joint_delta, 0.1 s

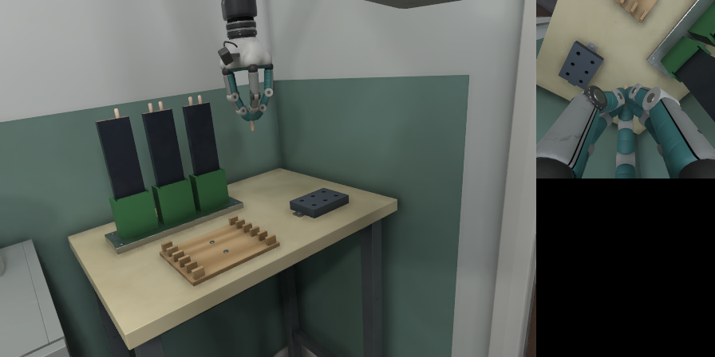R joints 41 51 84 0 45 -1, 523 -406 229, 0 0 -100, 76 -65 0, 2, tips 0 -8 147, 8 -3 147, 5 7 147, -5 7 149, -9 -2 147. Torso joints 861. Base. Camera 86 246 337, 51 -80 -31, -86 -50 -10

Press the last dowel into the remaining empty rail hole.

R458477495503529540510t500516490i477509482m486480483r517477481l522508483 B500500500
